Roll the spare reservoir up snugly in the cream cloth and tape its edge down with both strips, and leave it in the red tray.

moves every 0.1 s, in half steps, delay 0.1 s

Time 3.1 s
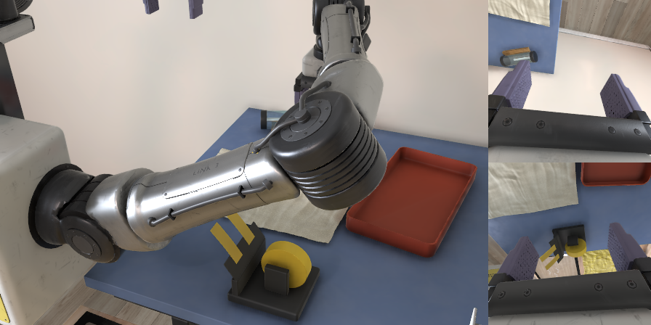C532 R535610459500600500591500459094e522579379 L462585533500600500409500541094e387561509

hold
R489498497500496500500
R473494493503488500500
R448488487506478500500
R422482482508466500500
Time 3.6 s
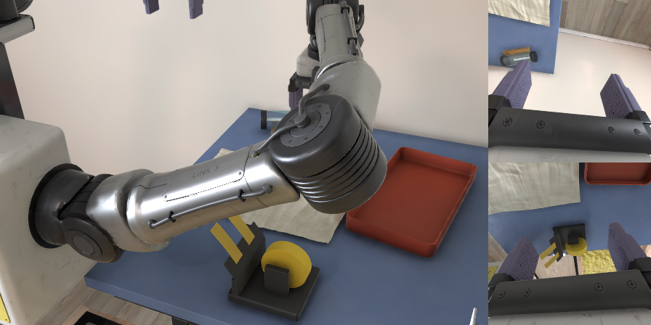C532 R530609457500600502594500467094e522580377 L462585533500600500409500541094e387561509

R407478478510458501500
R399478476510456501500
R397478476510456501500
R395478475510456501500
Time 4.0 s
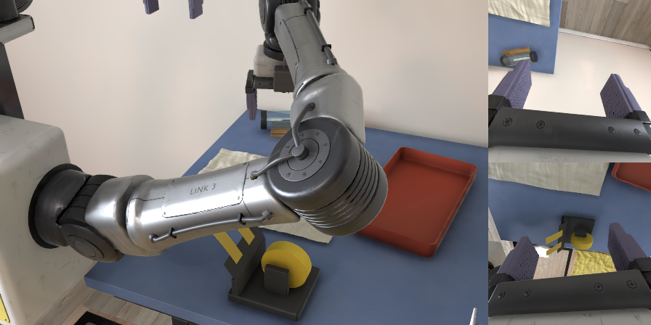C532 R512605453499600508600502493094e521583372 L462585533500600500409500541094e387561509

R395476475510454501500
R395476475510454501500
R398476475510454501500
R399478476508456503500
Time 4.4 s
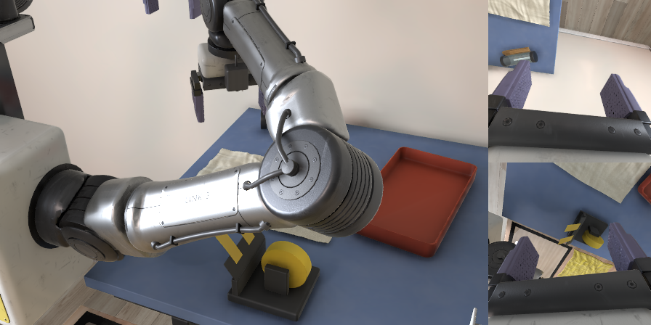C532 R488600448495599515596501529094e518581369 L462585533500600500409500541094e387561509

R414482479508464503500
R436486485506472503500
R463490492503482503500
R486496497
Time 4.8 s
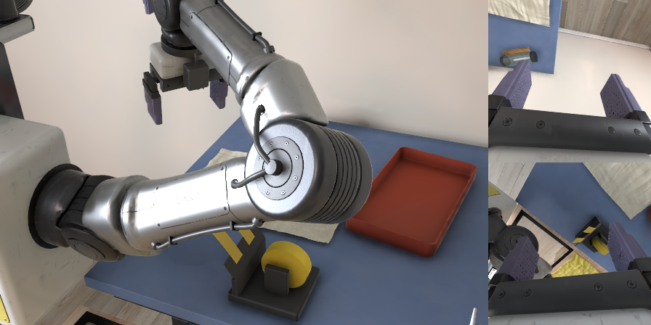C532 R474597444491598518588500548094e515578368 L462585533500600500409500541094e387561509

hold
R500500500
hold
B500500497
B500499490
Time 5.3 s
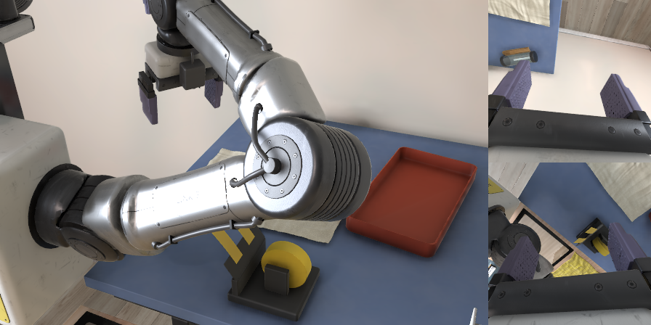C532 R474597444490598518587500548094e515578367 L462585533500600500409500541094e387561509

B500498479
B500496468
B500495458
B500494449
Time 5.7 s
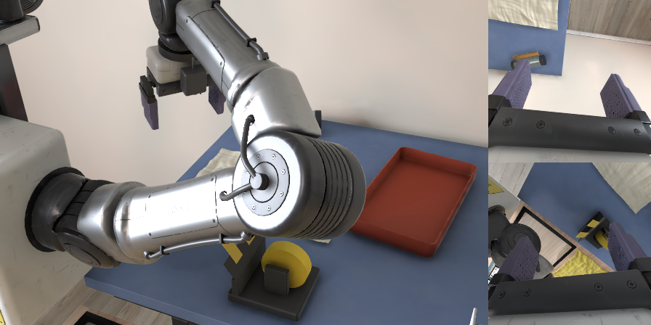C532 R476597438491598518590500543094e512578361 L470585527500600500412500547094e392561509

B501493440
B501493433
B501492427
B502491422
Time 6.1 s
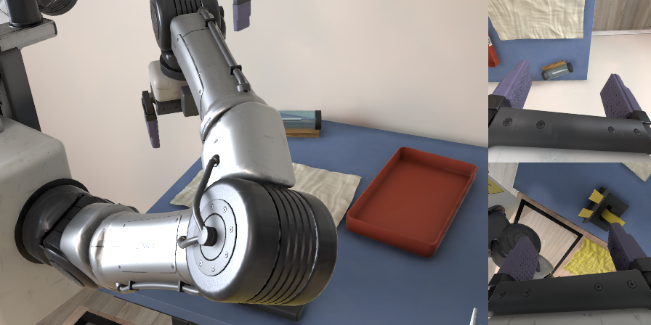C532 R480597419495598520597500523094e498578334 L492585508500600500423500564094e414561504

B503491419
B503491417
B504491416
B505491417
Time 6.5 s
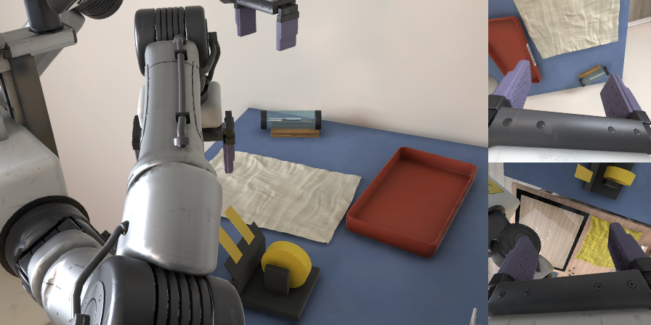C532 R479597397500598521600500499094e478578310 L513585480500600500440500580094e436561496

B505491420
B504492424
B504494429
B505495436
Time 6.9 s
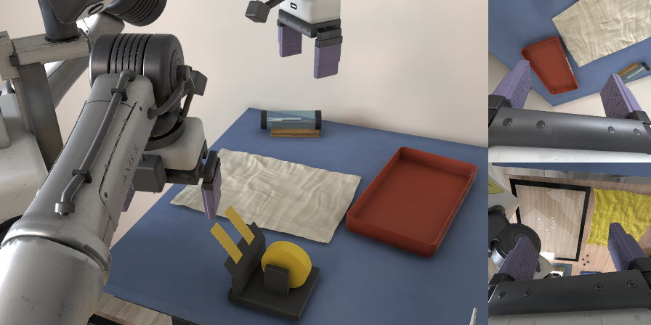C532 R476597379504598520598500480094e460578296 L525585454500600500457500590094e450561486

B505495444
B504496453
B503497462
B502498472
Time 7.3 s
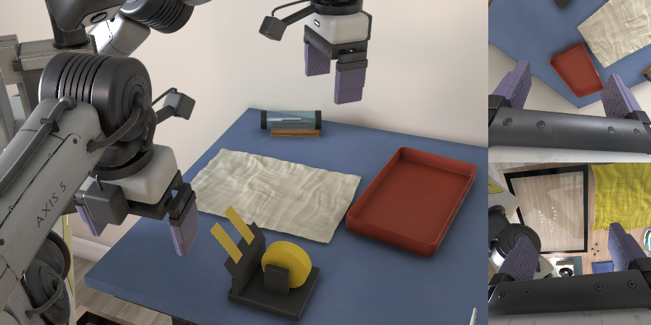C532 R471596367507598519594500465094e440578287 L531585433500600500472500596094e463561476

B501499482
hold
hold
hold
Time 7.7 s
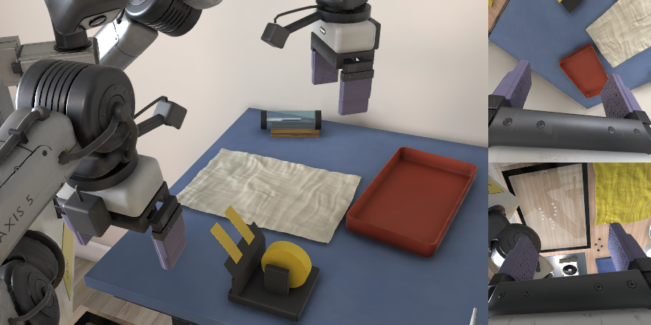C532 R469597364508598519592500461094e433578284 L532585428500600500476500597094e467561472

hold
L500502503500500500474
L497510517
L496520538503502500500e502500552
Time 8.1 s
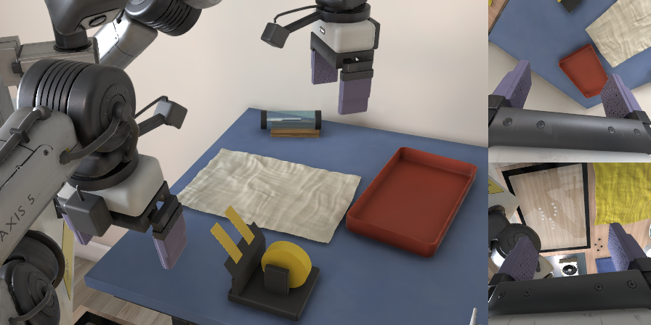C532 R469597364508598519592500461094e433578284 L532585428500600500476500597094e467561472

L492534571506506500500
L489548593507508501500
L486554610507508501500e482496603
L486558613507508501500e478500599
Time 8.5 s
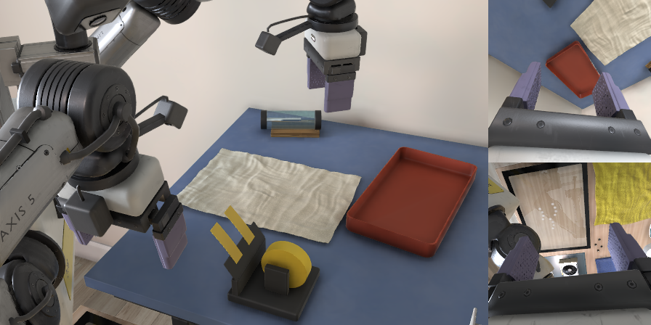C532 R469597364508598519592500461094e433578284 L529595446500600505481495598068e465560493

L486558616508508500500e475504596
L486560616510508501500e476510592
L486558616508508503500e475516588
L486558616507508501500e475520582
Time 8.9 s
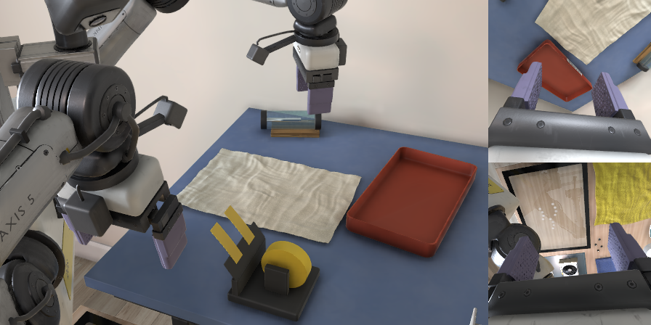C532 R469597364508598519592500461094e433578284 L527606468500599510486490598068e461561508

L486558613508508500500e472522579
L485558615508508500500e471524575
L486558616510508501500e471526569
L486558616510508501500e473542575
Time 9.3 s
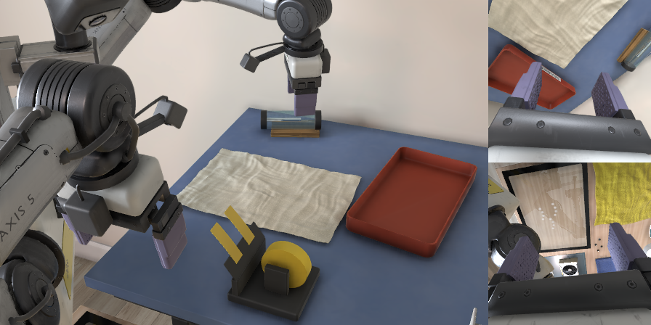C532 R469597364508598519592500461094e433578284 L524620495500599516493484598068e454567529

L488558615508508500500e475552579
L486560616507508501500e472556576
L486560616507506501500e471562572
L485560615510506501500
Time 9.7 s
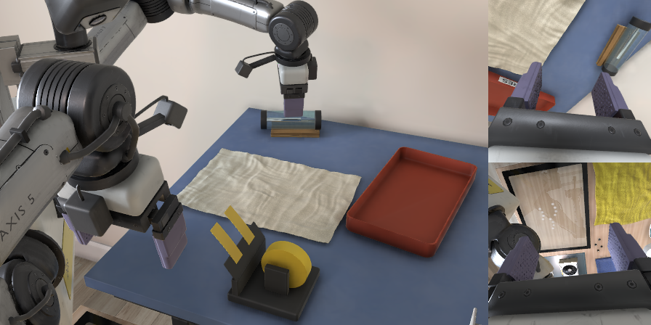C532 R469597364508598519592500461094e433578284 L521632519501598522498478598068e448578545

L485558615510508501500
L486556613508508500500e465560555
L488558612508508500500
L486554605508508500500
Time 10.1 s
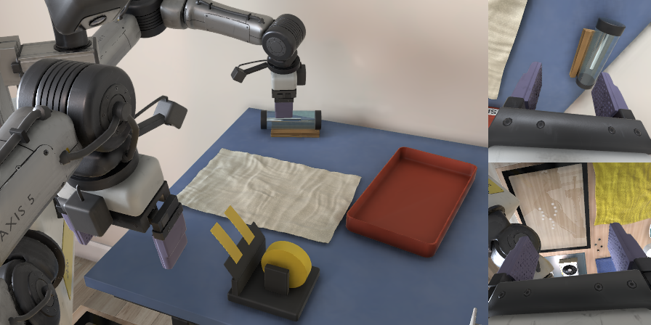C532 R469597364508598519592500461094e433578284 L518644542501596528504472596068e441591556

L490540581506506500500
L495528554504504501500e486536520
L499514527503502500500
hold
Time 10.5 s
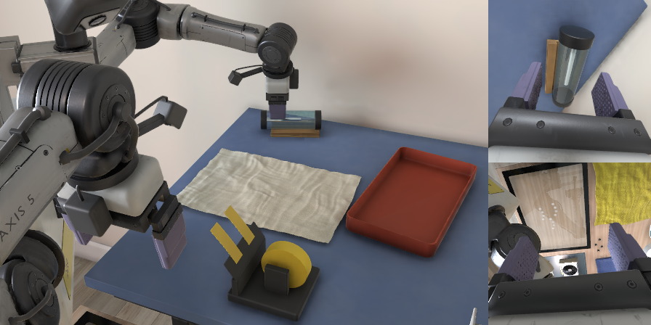C532 R469597364508598519592500461094e433578284 L517650555502595530507469595068e437596560

hold
hold
L511502503487500501500
L521506507476500502500
L533522510476498502500
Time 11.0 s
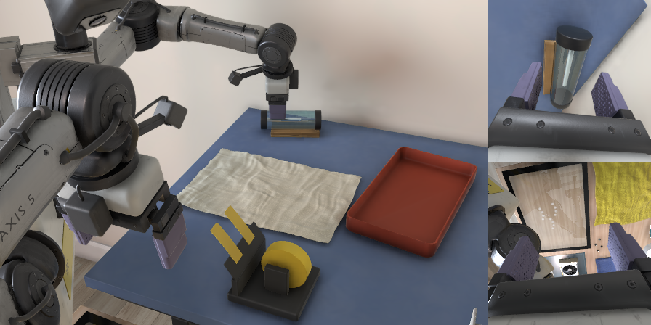C532 R469597364508598519592500461094e433578284 L518651555502597525507475596068e438599560

L535538510484500501500
L527546507
L518546504499500499500
L510540504
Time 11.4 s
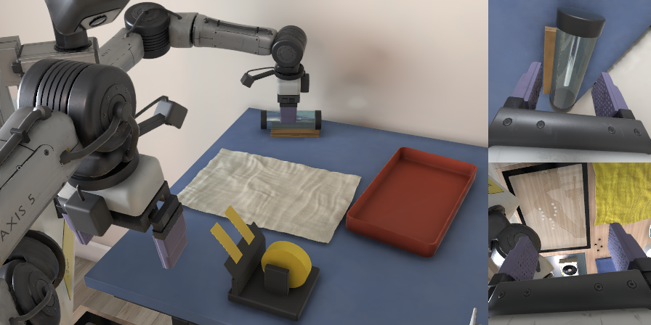C532 R469597364508598519592500461094e433578284 L524658557501599516507484598068e444604559

L506532506
L504516504500500500500
hold
hold
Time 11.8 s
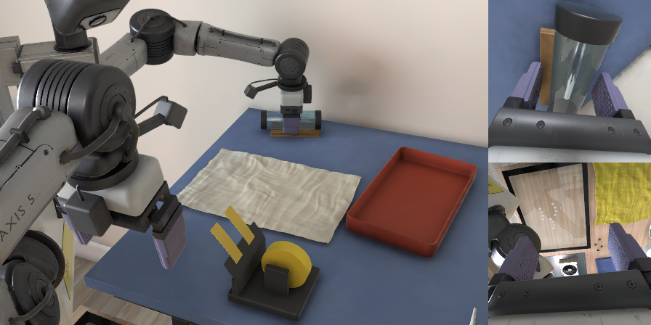C532 R469597364508598519592500461094e433578284 L525664558501599516507484599068e445606559

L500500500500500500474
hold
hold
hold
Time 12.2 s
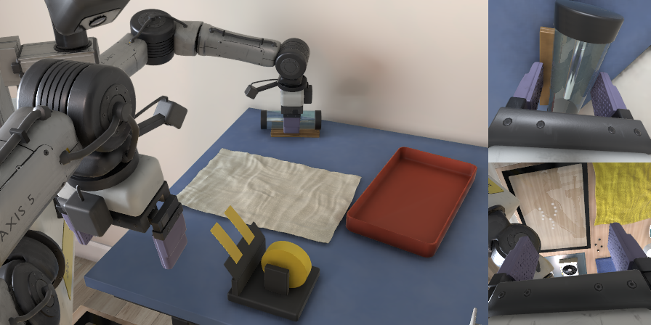C532 R469597364508598519592500461094e433578284 L525664558501599516507484599055e445606559

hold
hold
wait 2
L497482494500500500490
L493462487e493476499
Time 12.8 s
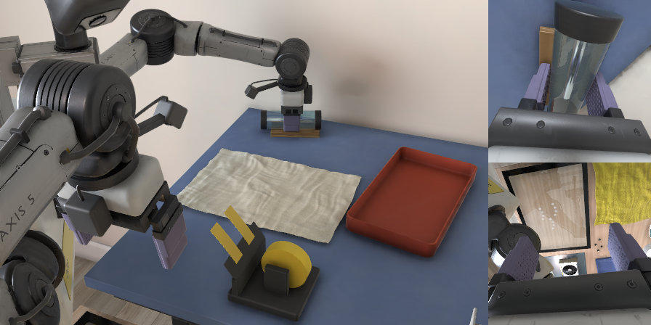C532 R469597364508598519592500461094e433578284 L525663558501599516507484599049e445605559

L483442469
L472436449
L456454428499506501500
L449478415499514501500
